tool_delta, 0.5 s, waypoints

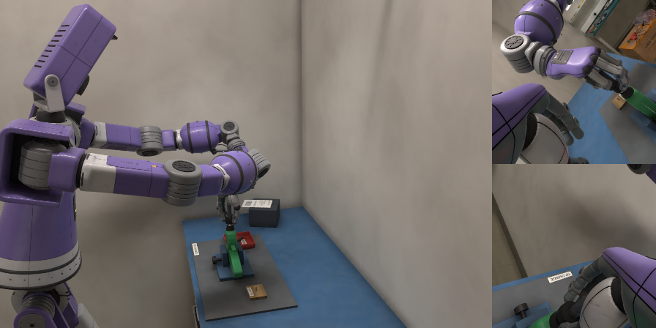R -76 594 1350, 0 100 1, -73 -1 68, 23, tips 15 27 124, 24 65 126, 6 65 126, -10 40 66. L -12 536 1488, 35 91 -24, -8 28 96, 23, tips 15 -28 124, 23 -66 126, 7 -66 125, -10 -40 66. Base. Camera 771, -1 29 96, 100 4 0

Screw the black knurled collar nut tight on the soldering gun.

R500499501501500568481t502525492i498487496m500488495r500500496 L500500500500500500499t500501500i500500500r500500500 B500500500
